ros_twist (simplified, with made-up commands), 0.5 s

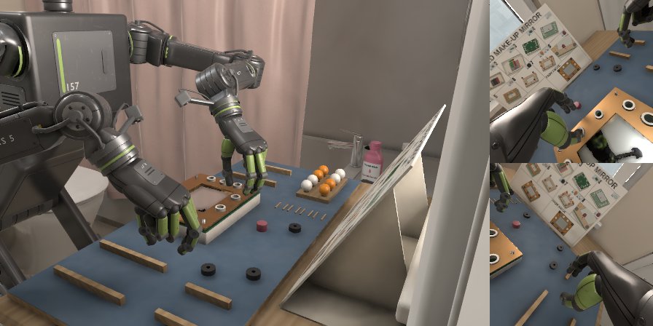R 522 -235 90, -2 6 -100, 97 26 -1, 39, tips 15 21 124, 23 74 125, 7 75 125, -10 40 66, -21 39 59. L 502 17 91, -1 -6 -100, -97 23 0, 40, tips 15 -21 124, 24 -75 126, 6 -77 125, -10 -40 66, -21 -40 59. Base. Camera 894 -661 423, -46 82 -34, 87 50 3

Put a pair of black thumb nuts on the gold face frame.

right_twist: {linear: {x: 0.167, y: -0.160, z: -0.002}, angular: {x: -0.08, y: -0.02, z: 0.54}}
right_gripper: {position: 0.027}
right_thumb: {thumb_x: 0.000, thumb_y: 0.003, thumb_z: 0.000}
right_index: {index_x: 0.000, index_y: 0.000, index_z: -0.001}
right_middle: {middle_x: 0.000, middle_y: 0.002, middle_z: 0.000}
right_ring: {ring_x: 0.000, ring_y: 0.001, ring_z: -0.001}
right_little: {little_x: 0.002, little_y: 0.000, little_z: 0.001}
left_twist: {linear: {x: 0.132, y: -0.174, z: -0.001}, angular: {x: 0.07, y: -0.01, z: -0.31}}
left_gripper: {position: 0.027}
left_thumb: {thumb_x: 0.000, thumb_y: -0.005, thumb_z: -0.002}
left_index: {index_x: 0.000, index_y: 0.005, index_z: -0.002}
left_middle: {middle_x: 0.000, middle_y: 0.003, middle_z: -0.002}
left_ring: {ring_x: 0.000, ring_y: -0.002, ring_z: 0.000}
left_little: {little_x: 0.000, little_y: 0.002, little_z: 0.000}
cmd_vel: {linear: {x: 0.000, y: 0.000}, angular: {z: 0.000}}
